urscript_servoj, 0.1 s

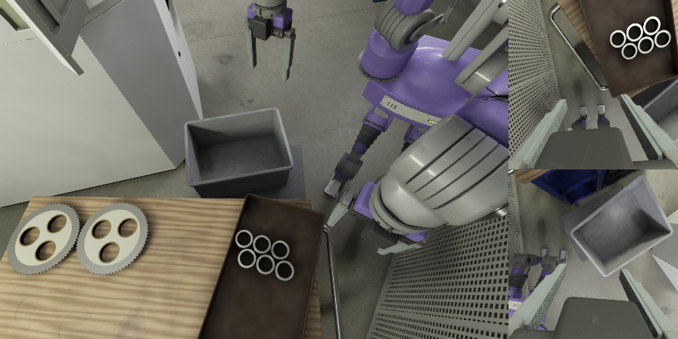R joints 32 -1 91 5 82 -32, 335 -392 1000, 0 0 -100, 0 -100 0, 80. L joints -22 52 62 -4 81 22, 591 -64 977, 0 0 -100, 0 -100 0, 80. Torso joints 249. Camera 753 -148 1402, -37 -28 -89, -53 84 -5
servoj([0.5534, -0.0214, 1.5802, 0.0869, 1.4313, -0.5596]) # right
rq_move(0) # right
servoj([-0.3790, 0.9046, 1.0892, -0.0616, 1.4181, 0.3842]) # left
rq_move(0) # left
set_torso([0.249])

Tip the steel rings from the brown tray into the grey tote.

servoj([0.5158, -0.0297, 1.5865, 0.1023, 1.4043, -0.5337]) # right
rq_move(128) # right
servoj([-0.3560, 0.8559, 1.1171, -0.0572, 1.4166, 0.3608]) # left
